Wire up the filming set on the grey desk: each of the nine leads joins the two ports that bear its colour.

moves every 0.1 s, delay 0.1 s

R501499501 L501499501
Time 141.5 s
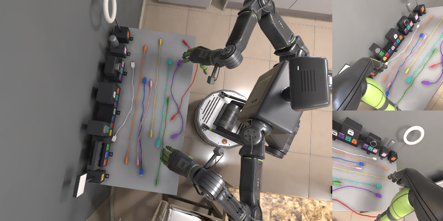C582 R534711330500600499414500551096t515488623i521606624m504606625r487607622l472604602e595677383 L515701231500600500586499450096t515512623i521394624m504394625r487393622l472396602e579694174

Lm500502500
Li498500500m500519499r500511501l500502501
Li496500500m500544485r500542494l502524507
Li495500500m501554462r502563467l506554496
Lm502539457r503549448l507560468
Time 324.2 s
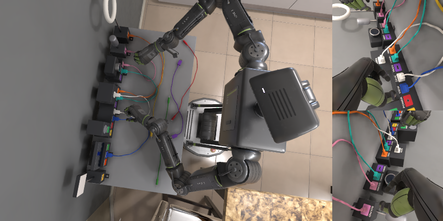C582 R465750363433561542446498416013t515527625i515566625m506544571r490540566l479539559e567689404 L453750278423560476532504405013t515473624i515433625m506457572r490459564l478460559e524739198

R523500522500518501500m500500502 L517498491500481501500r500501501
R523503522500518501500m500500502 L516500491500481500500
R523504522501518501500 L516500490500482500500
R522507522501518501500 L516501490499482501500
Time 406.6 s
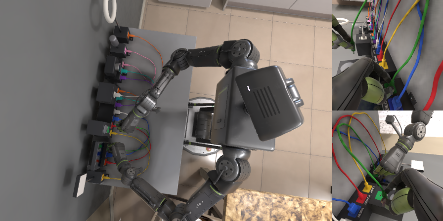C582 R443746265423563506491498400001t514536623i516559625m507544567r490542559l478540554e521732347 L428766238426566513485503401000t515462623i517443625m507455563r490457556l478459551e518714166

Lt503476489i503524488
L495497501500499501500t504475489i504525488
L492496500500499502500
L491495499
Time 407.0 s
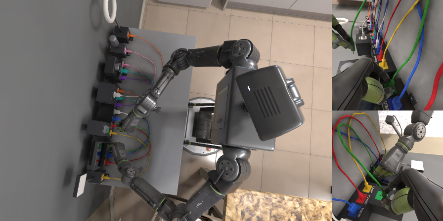C582 R444746266423563506491498400001t514536623i516559625m507544567r490542559l478540554e521732347 L428766238425565513486503401000t516462623i516443625m507455563r490457556l478459551e518714166

L491496499t502474488
L490496499
L490496499500498502500
L489496499
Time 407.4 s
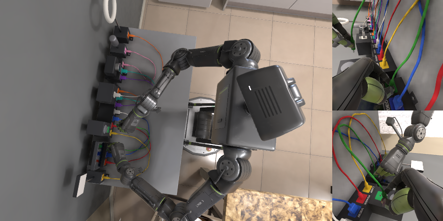C582 R444746265423563506491498400001t514536623i516559625m507544567r490542559l478540554e521732347 L427766238425565513486503401000t517462623i516443625m507455563r490457556l478459551e517715167

hold
hold
L491497499500499502500
L496498500500500501500
L501499500
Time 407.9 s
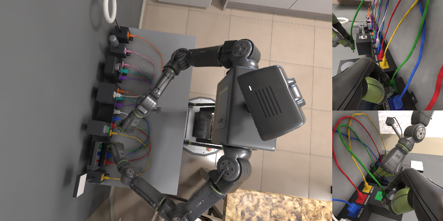C582 R444746265423563506491498400001t514536623i516559625m507544567r490542559l478540554e521732347 L427766238425565513485503401000t517462623i516443624m507455563r490457556l478459551e517715167

L501500501
hold
L500498501500500500500
hold
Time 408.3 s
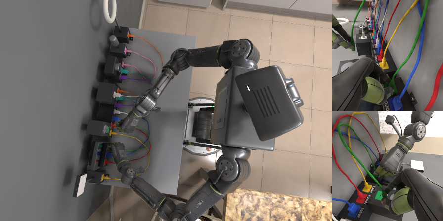C582 R443746265423563506491498400001t514536623i516559625m507544567r490542559l478540554e521732347 L428766238425565513486504401000t516462623i516443625m507455563r490457556l478459551e518714166

hold
Lt503480492i504519491
L500497502t501493498i501507498
L502493502t500501500i499499500
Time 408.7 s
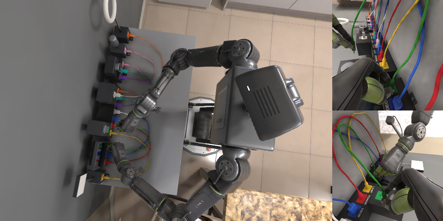C582 R443747266423563506491498400001t514536623i516559625m507544567r490542559l478540554e521732347 L427766238425565513486504401000t517463624i520443625m507455563r490457556l478459551e518714166

R501499500 L505488501t499502500i497497500e499490495
R500500498 L510479498i499498500
R498501494 L516473491t499504500i499498500m500500502r500501502l500501501
R495503489 L522472481i499498500m500501505r500502504l501503503
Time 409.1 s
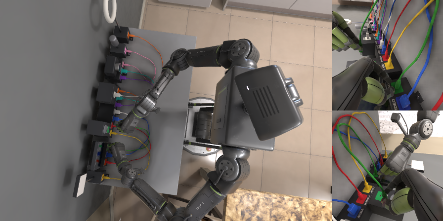C582 R442747264423564506491498400001t514536623i516559625m507544567r490542559l478540554e521732346 L431759236425565513486503401003t516465623i517440625m507455564r490458557l478459551e520708161

R492505485 L526474472t499503500i499498500m500501504r500501503l501502505
R491510488 L525478471t499502501m500501507r500501506
R491512492 L521482475
R494511498 L514487484m499500505r500501505l500500502
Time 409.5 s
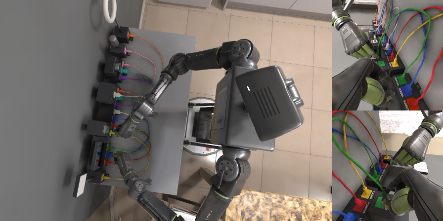C582 R438752259423563506491499400001t514536623i516559625m507544567r490542559l478540554e519731340 L441749224425565513486504401006t515469624i516438625m507457571r490460563l478461556e531699151

R497508501 L509491492i499499500r500500502
R499504502 L504495497m500499502r500500502l501500502
Ll501500502
Lm500500501
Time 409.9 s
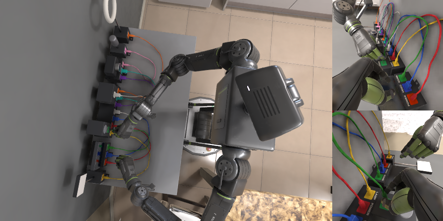C582 R437754259423563506491498400001t514536623i516559625m507544567r490542559l478540554e520732340 L443747222425565513486504401007t515469624i515437625m507456574r490460566l479461558e534696150

hold
Rt500505499i501495499
R500498501499502498500t500506499m500500499r500500499l500500499
R498498500499504495500t500506498i501494498m500500498l500501499
R497498500499505494500t500507498r499500498l500501499
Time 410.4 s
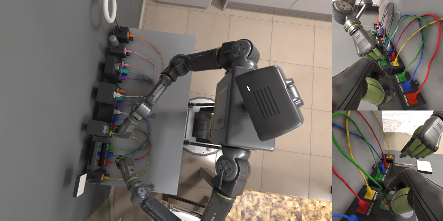C582 R437754259425565507489498401000t513537624i516559625m507544566r490542559l478540553e519731338 L443748221426565513486504401007t515469624i515437625m506457574r490460566l479461559e534697150

R496498500499505495500i501494498m500500498l500501499
R496498501500503497500t501507498
R496498501
R496498502
